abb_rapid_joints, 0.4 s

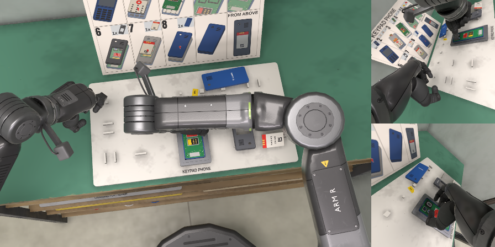R joints 116 -1 -102 83 93 -114 165, 484 1 44, 8 2 -100, 11 -99 -1, 16, tips 17 26 107, 17 68 108, 6 44 74, -10 40 66, -21 39 59. L joints 78 56 -44 106 88 -82 -6, 507 231 88, 0 0 -100, -65 76 0, 13, tips 18 -27 107, 17 -67 108, 7 -43 74, -10 -40 66, -21 -39 59. Torso joints 172. Base. Camera 211 44 892, 30 -3 -95, -13 -99 -1
T_ROB_R: MoveAbsJ [115.5,-1.5,-101.8,82.6,93.3,-114.4,164.5], vmax, fine, tool0;
T_ROB_R: g_MoveTo 15.6;
T_ROB_R: Set_thumb [16.9,25.5,106.7];
T_ROB_R: Set_index [17.0,68.3,108.2];
T_ROB_R: Set_middle [6.2,43.8,74.2];
T_ROB_R: Set_ring [-9.8,40.3,65.7];
T_ROB_R: Set_little [-21.0,39.3,59.4];
T_ROB_L: MoveAbsJ [77.8,56.2,-44.4,106.2,88.2,-82.1,-5.6], vmax, fine, tool0;
T_ROB_L: g_MoveTo 13.0;
T_ROB_L: Set_thumb [17.8,-27.0,106.6];
T_ROB_L: Set_index [17.2,-66.8,107.7];
T_ROB_L: Set_middle [6.6,-43.3,73.8];
T_ROB_L: Set_ring [-10.1,-40.2,65.5];
T_ROB_L: Set_little [-21.3,-38.9,59.2];
Set_torso [172.0];
Set_base [0.0,0.0,0.0];

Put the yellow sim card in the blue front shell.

T_ROB_R: MoveAbsJ [115.4,-1.5,-101.9,82.2,93.2,-114.3,164.2], vmax, fine, tool0;
T_ROB_R: g_MoveTo 15.5;
T_ROB_R: Set_thumb [16.8,25.6,106.7];
T_ROB_R: Set_index [16.7,68.3,108.2];
T_ROB_R: Set_middle [6.2,43.9,73.7];
T_ROB_R: Set_little [-21.4,39.1,58.8];
T_ROB_L: MoveAbsJ [77.8,56.0,-44.5,105.8,88.2,-82.1,-5.8], vmax, fine, tool0;
T_ROB_L: g_MoveTo 13.4;
T_ROB_L: Set_thumb [17.8,-26.9,106.7];
T_ROB_L: Set_index [17.1,-66.7,107.6];
T_ROB_L: Set_middle [6.6,-43.4,73.9];
T_ROB_L: Set_ring [-10.2,-40.2,65.2];
T_ROB_L: Set_little [-20.9,-39.4,58.8];
Set_base [0.1,0.1,0.0];
